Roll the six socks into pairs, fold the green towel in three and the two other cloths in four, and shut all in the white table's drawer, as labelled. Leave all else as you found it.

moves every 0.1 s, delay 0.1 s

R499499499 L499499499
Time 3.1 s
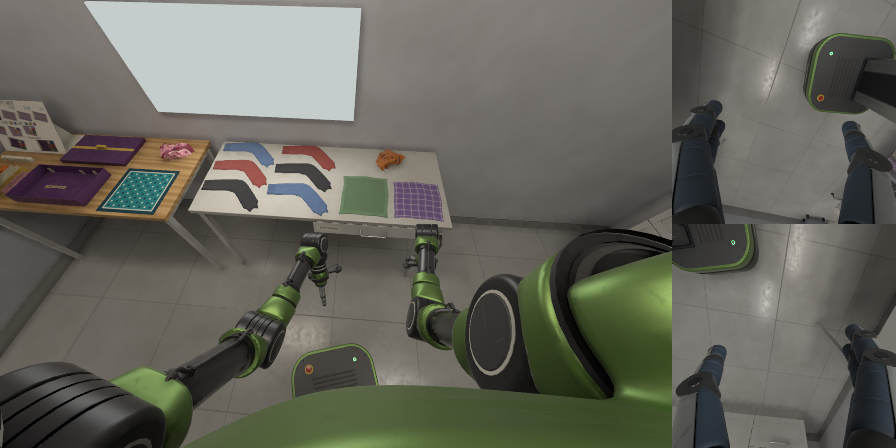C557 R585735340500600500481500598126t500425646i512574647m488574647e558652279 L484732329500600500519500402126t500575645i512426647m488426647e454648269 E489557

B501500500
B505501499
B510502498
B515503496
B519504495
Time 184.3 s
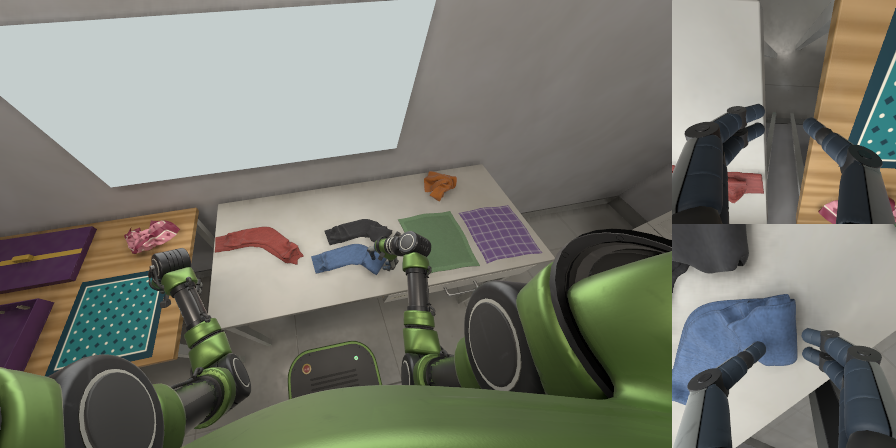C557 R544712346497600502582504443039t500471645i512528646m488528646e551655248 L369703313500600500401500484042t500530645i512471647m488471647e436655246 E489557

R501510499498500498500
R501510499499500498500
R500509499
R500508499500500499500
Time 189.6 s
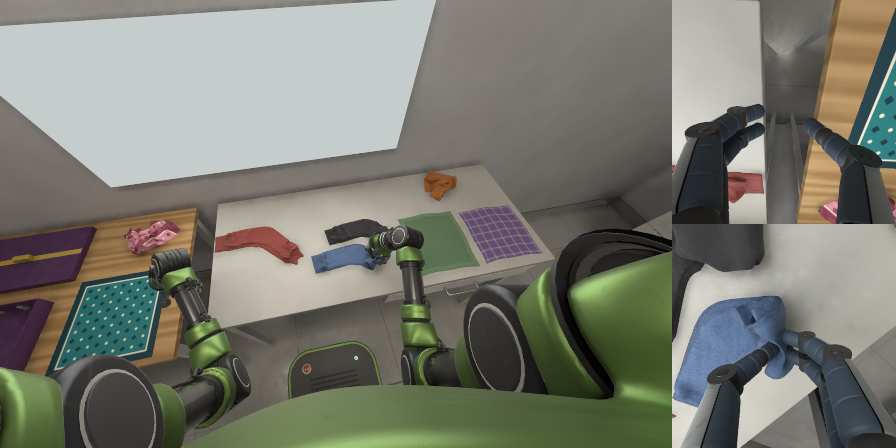C557 R539708348501600499582498443001t500488646i512506647m488506648e552655252 L369703313500600500401500484042t500530645i512471647m488471647e436655246 E489557

R489488508494500492500
R491491506495500492500
R493493505496501494500
hold
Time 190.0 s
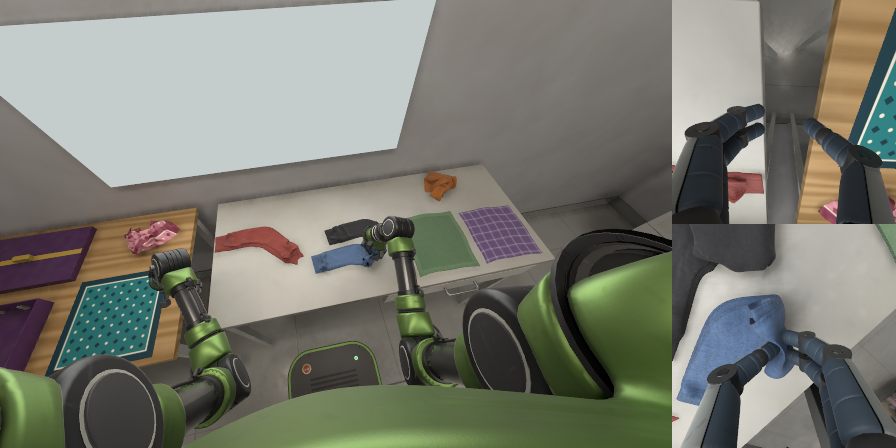C557 R536705351509599493582489444001t500488646i512506647m488506648e552655259 L369703313500600500401500484042t500530645i512471647m488471647e437655246 E489557

hold
R500499499
hold
hold
hold
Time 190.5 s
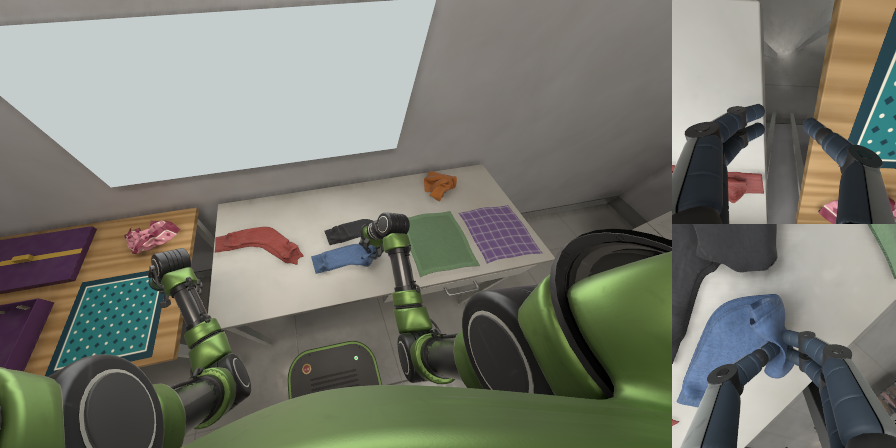C557 R535704351512599491581485443001t500488646i512506647m488506648e551655261 L369703313500600500401500484042t500530645i512471647m488471647e437655245 E489557

R499502500499499498500
R498505501498498496500
R496508503496497493500
R494510504494496491500
R491510505493495489500
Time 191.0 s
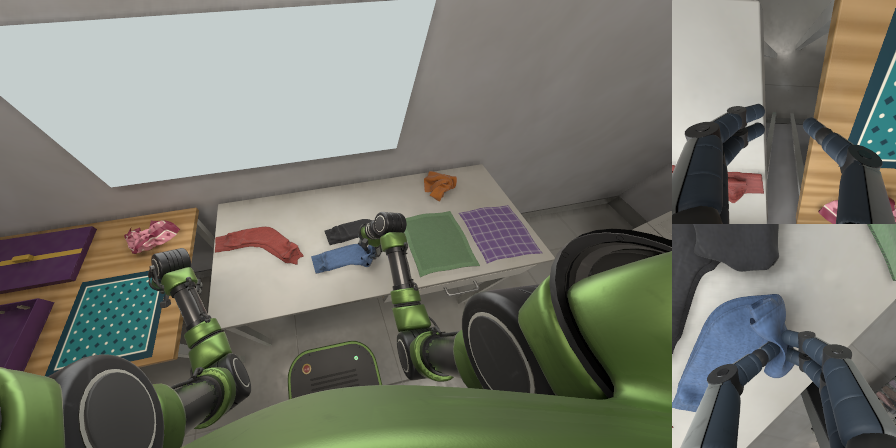C557 R534705352517598489582479446001t500488646i512506647m488506648e551655264 L369703313500600500401500484042t500530645i512471647m488471647e437655246 E489557

R489509506492494487500
R488507506493493487500
R487506506493492487500
R487505505494492488500
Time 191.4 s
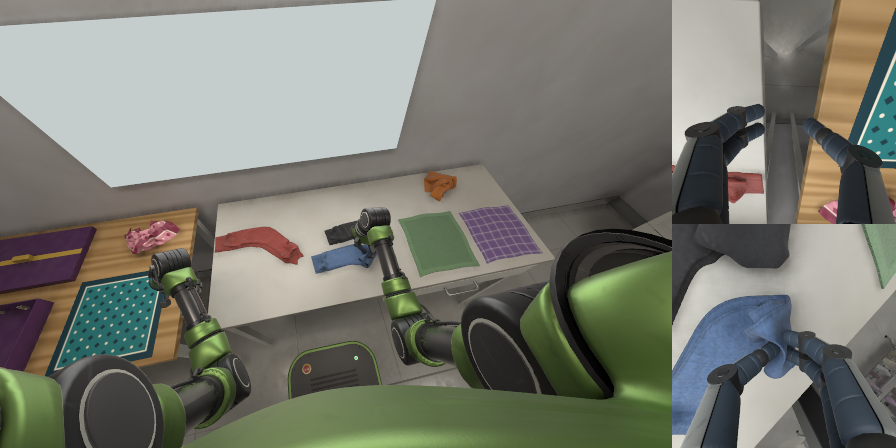C557 R532708354530594483581465453001t500488646i512506647m488506648e549654271 L369703313500600500401500484042t500530645i512471647m488471647e437655245 E489557

R486505505494491489500
R487506504495491490500
R488507504496491491500
R489508503497491492500
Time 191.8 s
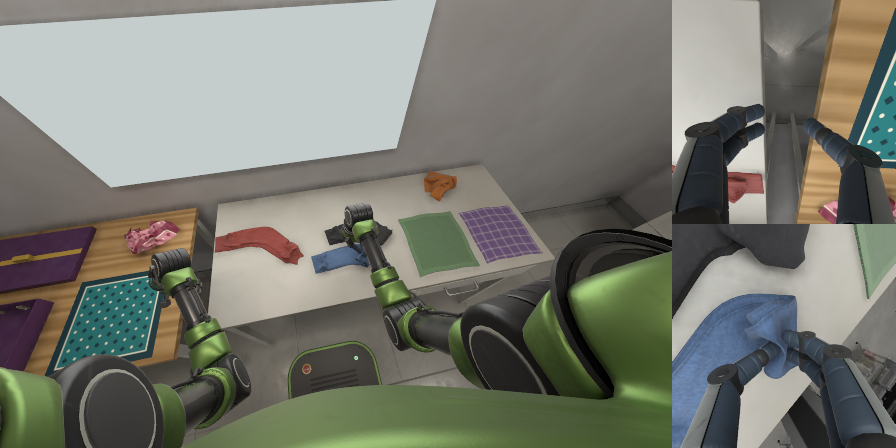C557 R527711356546587480579450465001t500488646i512506647m488507648e544652280 L369703313500600500401500484042t500530645i512471647m488471647e437655245 E489557

R489509502497492493500
R491508502498493495500
R494506501499495496500
R497503501
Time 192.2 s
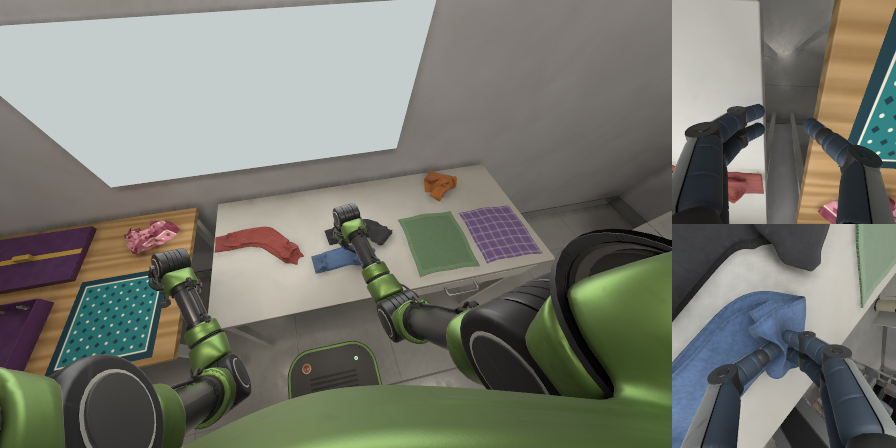C557 R524713357554582481578443473001t500489645i512506647m488507648e541651283 L369703313500600500401500484042t500530645i512471647m488471647e437655245 E489557

hold
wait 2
Rt500524487i500482490m500479489
Rt500511494i500494495m500492494
Rt500497499i500507499m500507498
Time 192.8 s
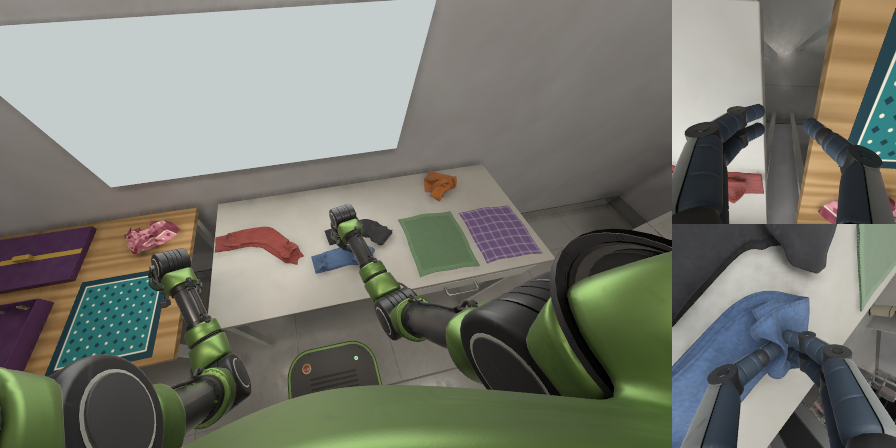C557 R523714357556581482577442475001t500489645i512507647m488507648e540650284 L369703313500600500401500484042t500530645i512471647m488471647e437655245 E489557

Rt500491500i500511499m500512498
Rt500490501i500512500m500512499
Rt500491501
Rt500497501i500504501m500503501
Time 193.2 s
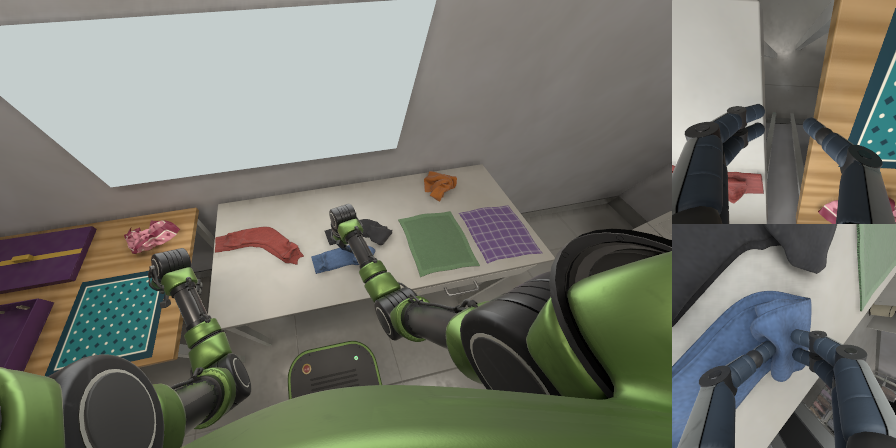C557 R523714357556581482577442475022t500480645i512519646m488519646e540650283 L369703313500600500401500484042t500530645i512471647m488471647e437655245 E489557

Ri500500501
Rt500503499i500498499m500499500
Rt500501500i500499500m500499500
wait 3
R499500499501500503500t500492500i500508500m500508500
R497500500502500507500t500489500i500511500m500512500
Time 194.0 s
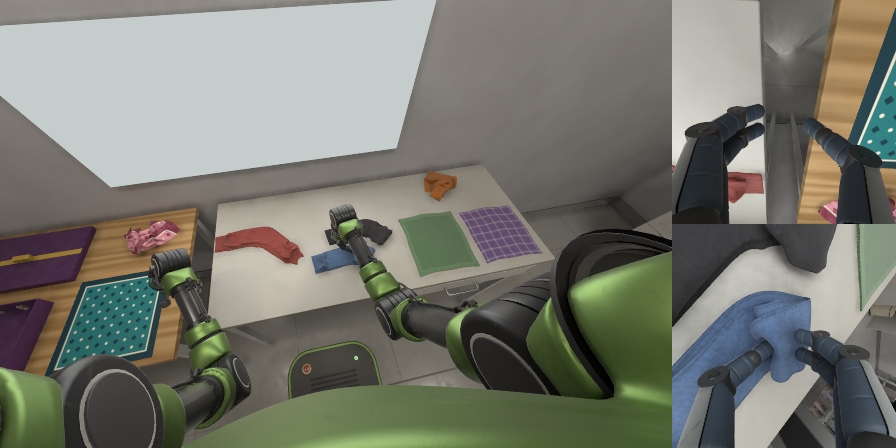C557 R523714357556581482577442475022t500480646i512519647m488519647e540650283 L369703313500600500401500484042t500530645i512471647m488471647e437655245 E489557

R496500501504500511500
R495500501505500514500m500506500
R494500501505500516500
R495500501505500516500
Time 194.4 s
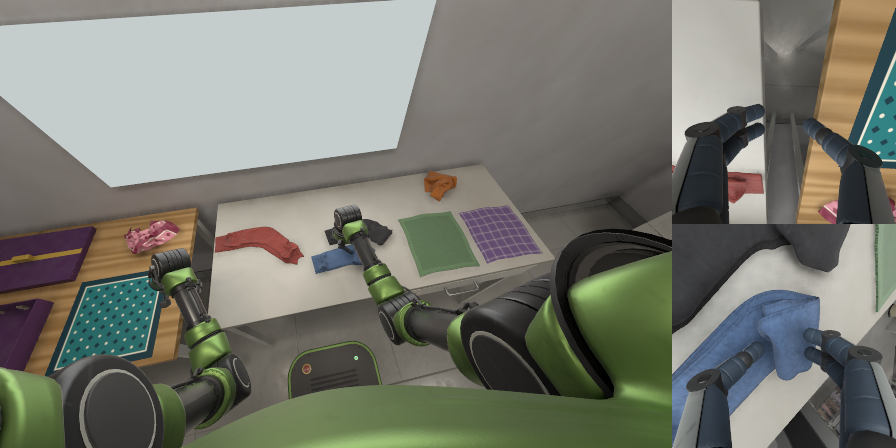C557 R521714358545588486584453473043t500469646i512530647m488530647e542651281 L369703313500600500401500484042t500530645i512471647m488471647e437655245 E489557

R496497501505500515500
R498494500504500513500
R499490500503499510500
R500488500502500508500
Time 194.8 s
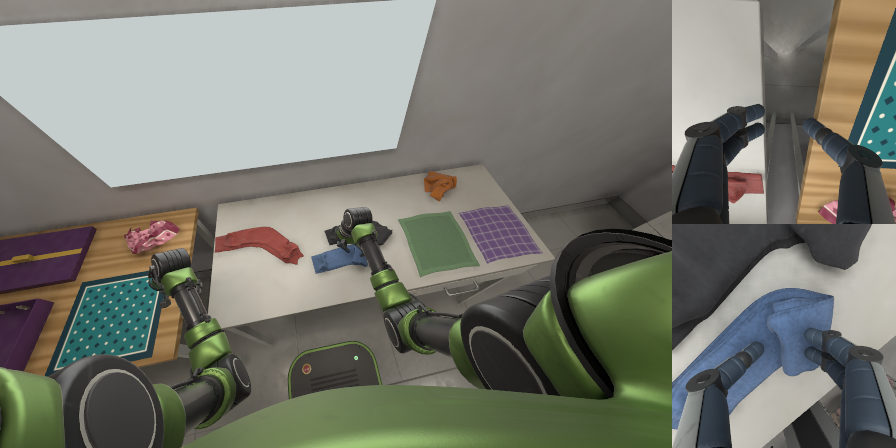C557 R519714358530595491591469471044t500469646i512530647m488530647e545653277 L369703313500600500401500484042t500530645i512471647m488471647e437655245 E489557

R501487499502500507500
R501487499502500508500
R503488499503500508500
R504488498503500508500
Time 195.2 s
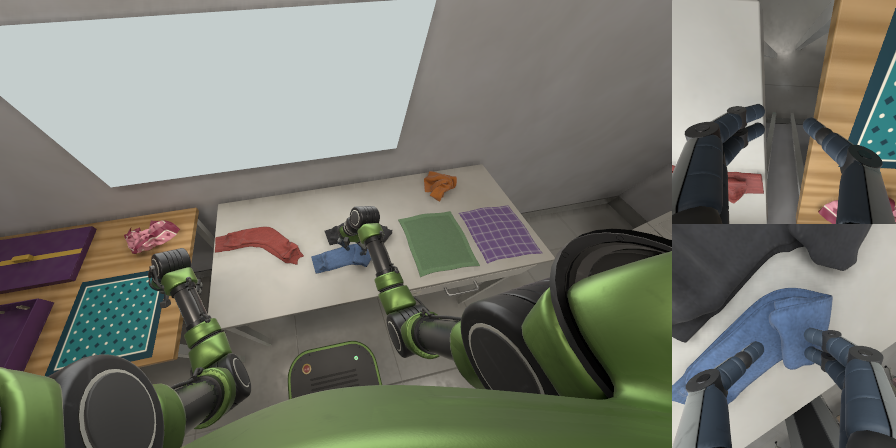C557 R519710358521597493593478471044t500469646i512530647m488530647e547653274 L369703313500600500401500484042t500530645i512471647m488471647e437655245 E489557

R506489497503500508500
R507488497503500508500
R508490497502500509500
R509492497503500510500
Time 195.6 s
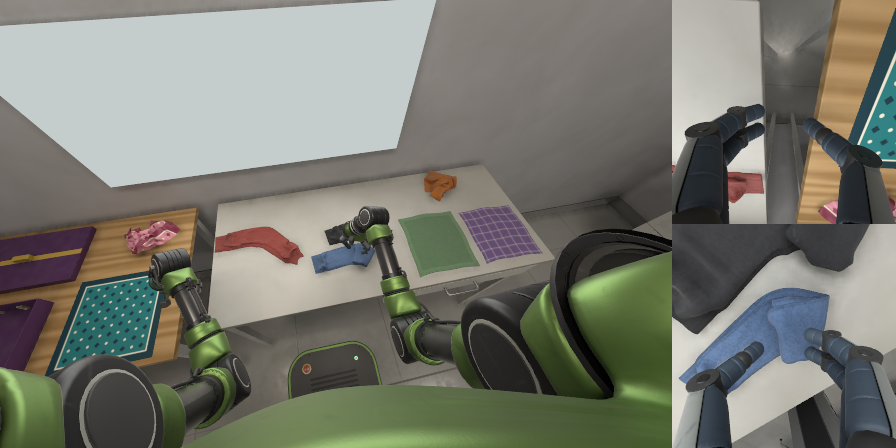C557 R521706358512599497595487470044t500469646i512530647m488530647e549654271 L369703313500600500401500484042t500530645i512471647m488471647e437655245 E489557

R510495497503500510500
R512498495503500509500
R512499495502500508500
R512499495502500507500
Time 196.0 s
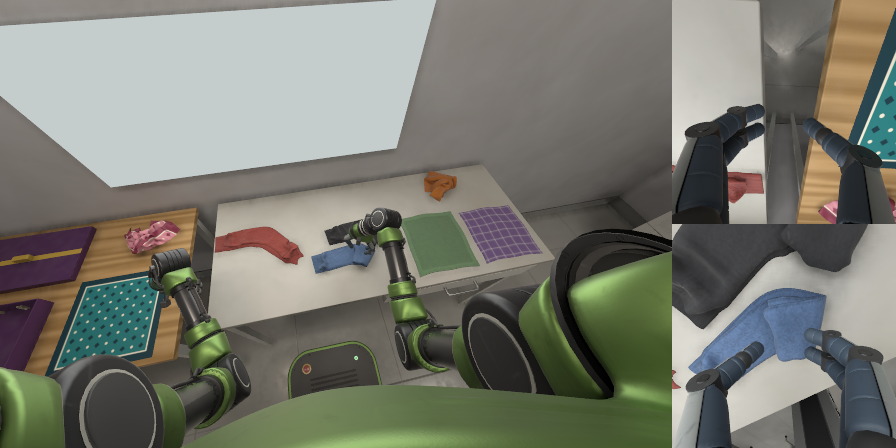C557 R524704357500600500595500470044t500469646i512530647m488530647e551655266 L369703313500600500401500484042t500530645i512471647m488471647e437655245 E489557

R512499495502500506500
R513499496502500505500
R513499496502500505500
R512500496501500504500
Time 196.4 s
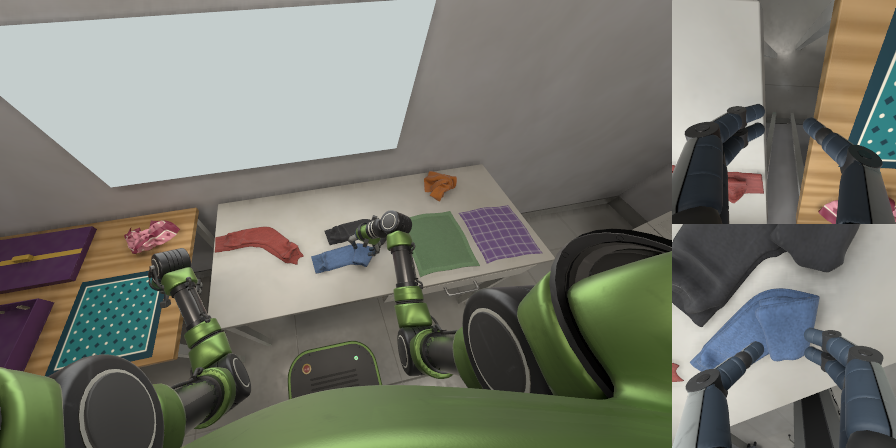C557 R527704356494600502595506470044t500469646i512530647m488530647e551655263 L369703313500600500401500484042t500530645i512471647m488471647e437655245 E489557

R510500496501500503500
R507500497
hold
R502500498
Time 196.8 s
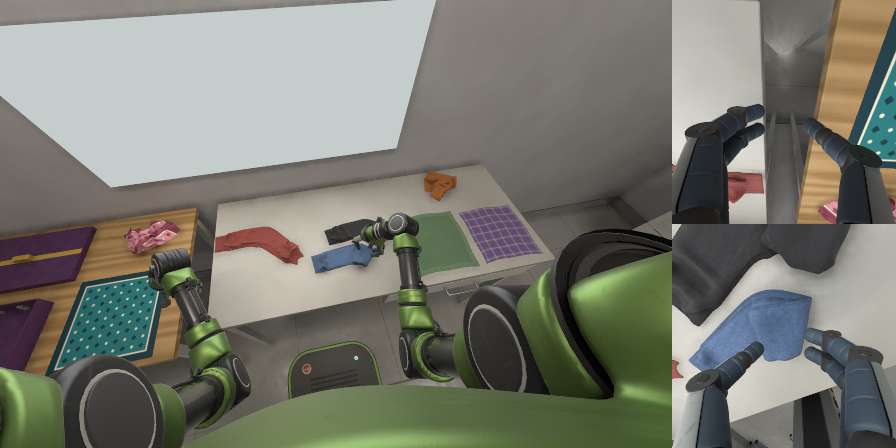C557 R530704355491600503595510470044t500469646i512530647m488530647e552655262 L369703313500600500401500484042t500530645i512471647m488471647e436655245 E489557

hold
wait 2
R504499498501501502500t500505500i500495500m500496500
R507500497501502505500t500504499i500496499m500497499
R512500495502503508500t500512497i500490498m500491498
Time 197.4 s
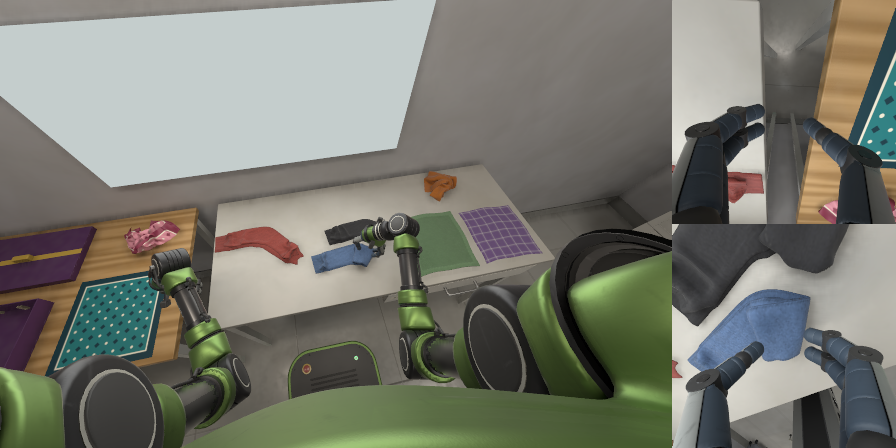C557 R531705355491599503595510470043t500469646i512530647m488530647e552655261 L369703313500600500401500484042t500530645i512471647m488471647e437655245 E489557

R515502493503504510500t500503499i500497499m500498499
R517503492504504511500t500510497i500492498m500492498
R517504492505505512500t500497501i500502501m500501501
R516504492505505513500
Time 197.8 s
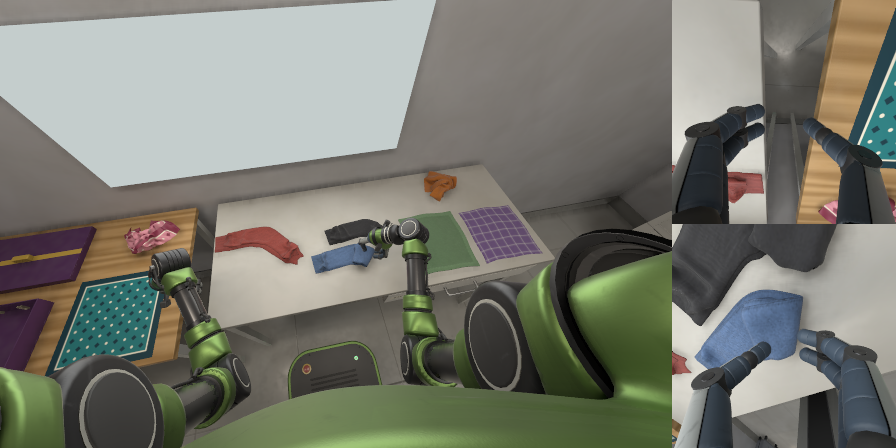C557 R535705353479597508592522467025t500479643i512521645m488522645e552655256 L369703313500600500401500484042t500530645i512471647m488471647e436655245 E489557

R516506492506505514500
R515508493506505514500t500497501
R514510493507504515500
R511513495507503515500
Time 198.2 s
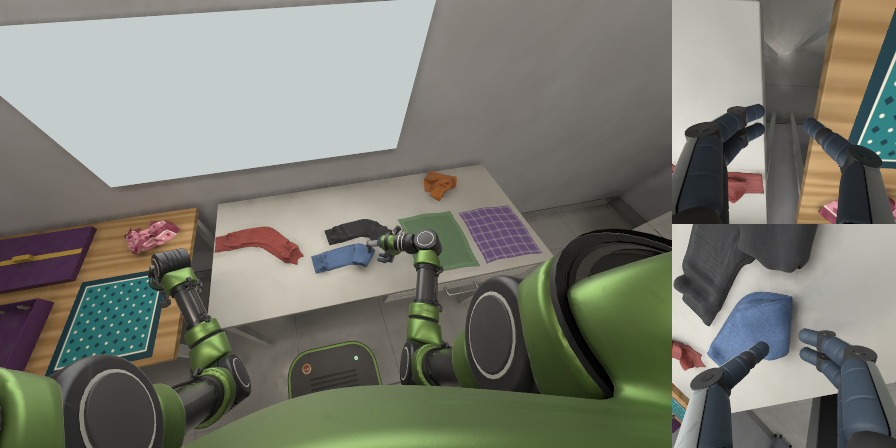C557 R540707351466593514586537464033t500475645i512524647m488525646e551655253 L369703313500600500401500484042t500530645i512471647m488471647e436655246 E489557

R508514497507502515500
R503516499506501513500
R499516500505501511500
R494514502503500508500
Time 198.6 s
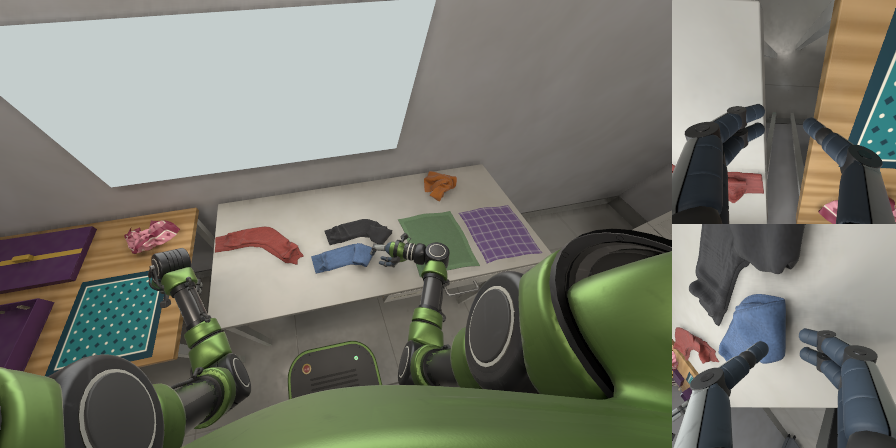C557 R542711350451584522577554465033t500474645i512525647m488525646e551655254 L369703313500600500401500484042t500530645i512471647m488471647e436655246 E489557

R491512503502500505500
R488508504
R487504505
R486501506
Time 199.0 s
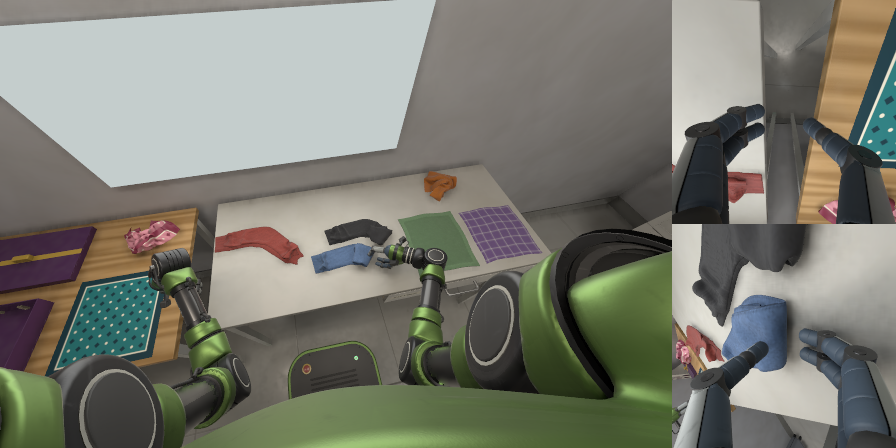C557 R539716351445580525573560466033t500474645i512525647m488525646e551655255 L369703313500600500401500484042t500530645i512471647m488471647e436655246 E489557

R485500506
R485500506
R485500506
R488499505
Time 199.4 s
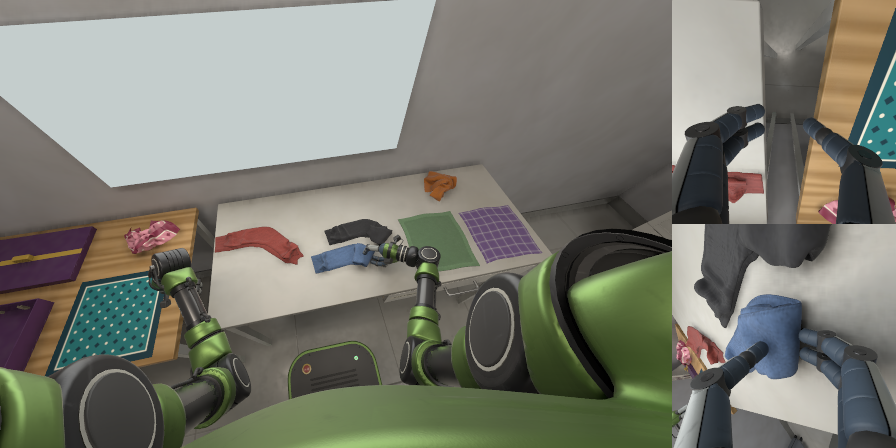C557 R534716354445580525573560467033t500474645i512525647m488525646e552655256 L369703313500600500401500484042t500530645i512471647m488471647e436655246 E489557

R491499504
hold
hold
hold
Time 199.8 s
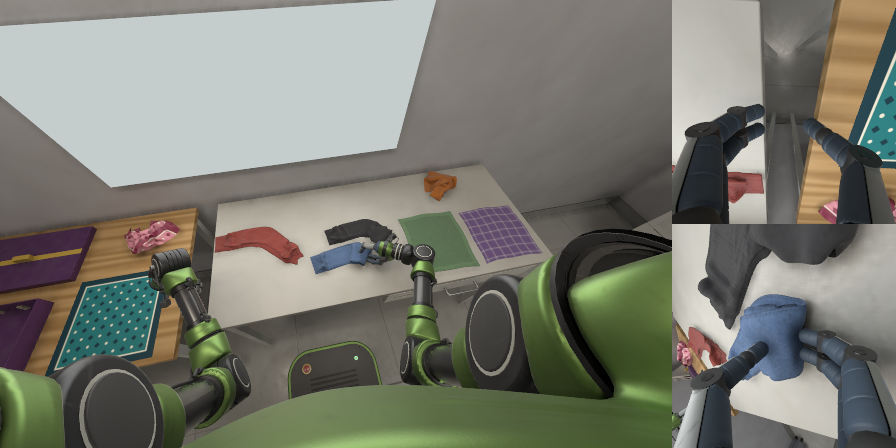C557 R531716355445580525573560467033t500474645i512525647m488525646e552655256 L369703313500600500401500484042t500530645i512471647m488471647e436655246 E489557

R500500499
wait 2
R499499500t500504500i500495500m500496500
R498499500
R498500500t500504500i500495500m500496500
R499501500t500504500i500495500m500496500
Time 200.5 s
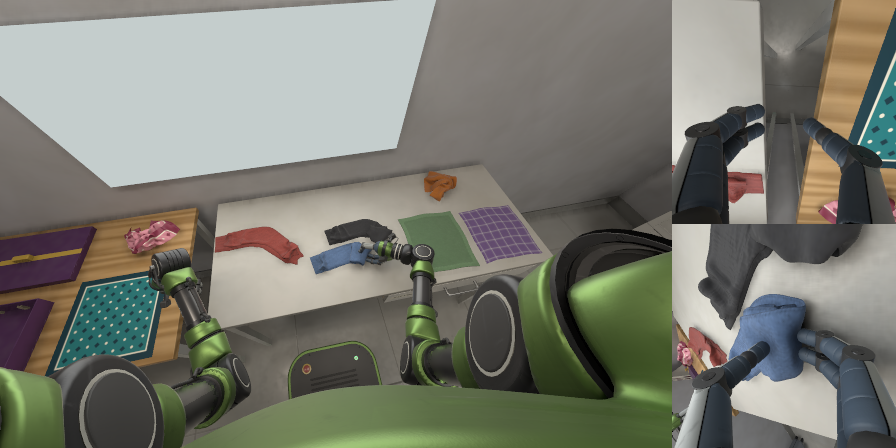C557 R530716355445580525573560467028t500477645i512522647m488523646e552655257 L369703313500600500401500484042t500530645i512471647m488471647e436655246 E489557

R499503499t500504500i500495500m500496500
R500503499t500504500i500495500m500496500
R500504499t500504500i500495500m500496500
R501504499t500504500i500495500m500496500
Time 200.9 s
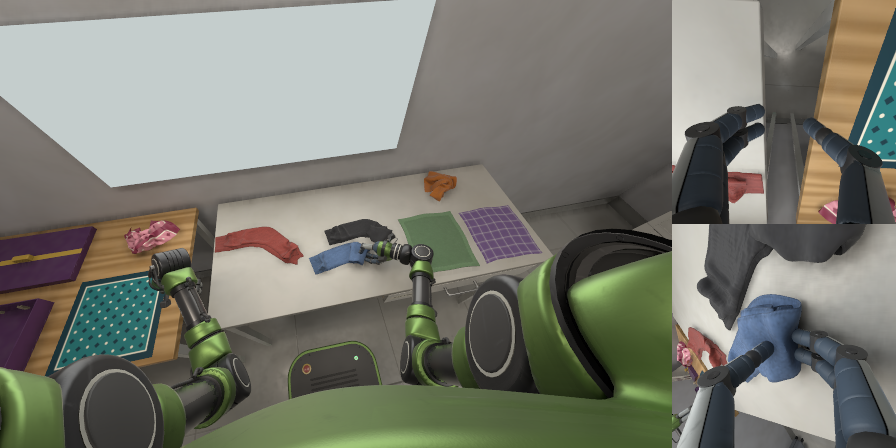C557 R530717356445580525573560466019t500481645i512517647m488518646e552655257 L369703313500600500401500484042t500530645i512471647m488471647e436655246 E489557

Rt500505500i500495500m500496500
Rt500505500i500495500m500496500
Rt500505500i500495500m500496500
Rt500505500i500495500m500496500
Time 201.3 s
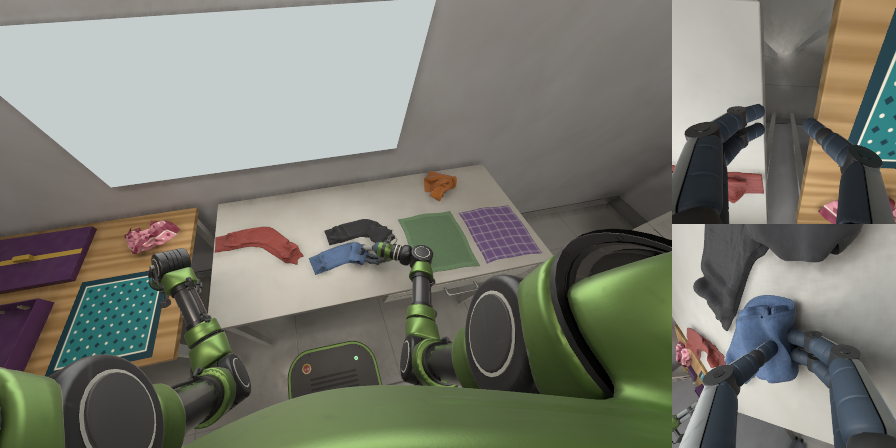C557 R530718356445580525573560467010t500486645i512511647m488514646e552655257 L369703313500600500401500484042t500530645i512471647m488471647e436655246 E489557

Rt500505500i500494500m500495500
Rt500506499i500494499m500495500
Rt500507499i500493499m500495500
Rt500502499i500492499m500494500
Ri500497499m500493499
Rm500492499
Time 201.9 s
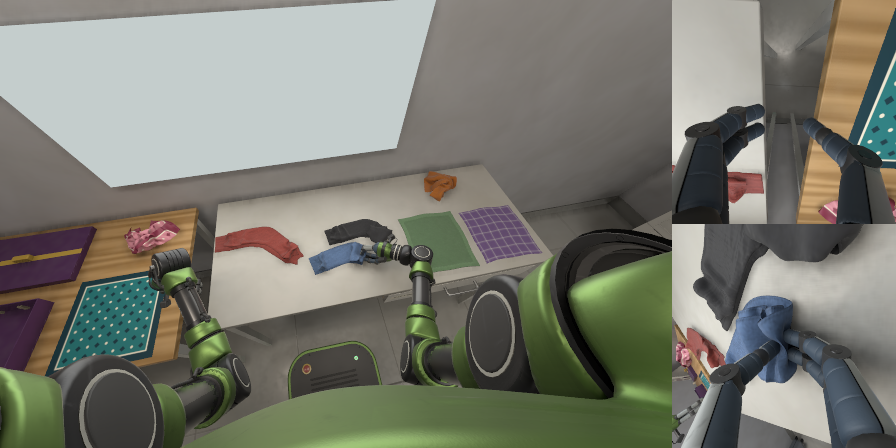C557 R530718356445580525573560467004t500486647i512507649m488508648e552655257 L369703313500600500401500484042t500530645i512471647m488471647e436655246 E489557

Rm500492499
Rt500510496i500491496m500493497
Rt500520491i500483493m500487493
Rt500528484i500477488m500481488
Rt500529484i500477488m500480488
hold
